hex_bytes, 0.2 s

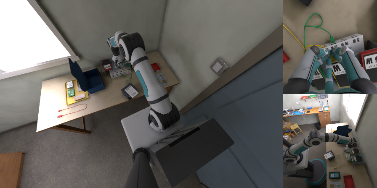R -206 719 680, 7 99 -9, -58 12 80, 14, tips 0 -13 144, 12 -4 144, 13 11 146, -12 10 145, -11 -4 144. Base. Camera 1692, 0 89 46, 100 0 0

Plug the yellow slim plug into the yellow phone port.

87D7C08428088369DAFF6800800800800800800800800800800800800800800800800800800
